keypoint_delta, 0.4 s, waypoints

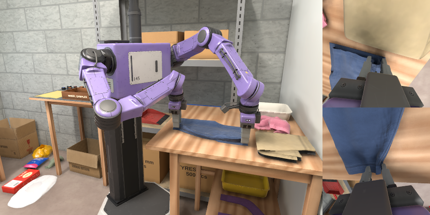R 71 357 983, 6 98 19, -29 20 -94, 32. L 331 364 817, 6 98 18, -29 19 -94, 30. Base. Camera 393, 0 28 96, 100 1 0

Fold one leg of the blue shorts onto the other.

R492494475490512468490497467 L493496475488497467488511469 B500500500
